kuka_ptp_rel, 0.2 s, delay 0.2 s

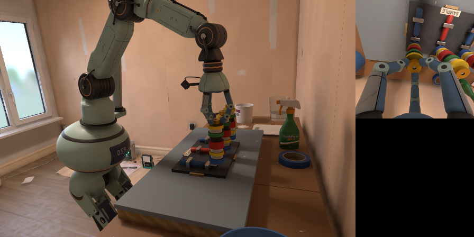R joints 12 28 84 3 60 -82, 530 -111 997, 0 1 -100, 36 93 1, 25, tips 0 -21 146, 17 9 146, -18 11 146. Torso joints 263. Base. Camera 713 -818 1196, -39 88 -25, 92 38 -8

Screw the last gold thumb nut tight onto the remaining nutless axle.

PTP_REL {A1 -0.06, A2 -0.11, A3 0.08, A4 -0.14, A5 -0.11, A6 26.14}
GRIP(9.9)
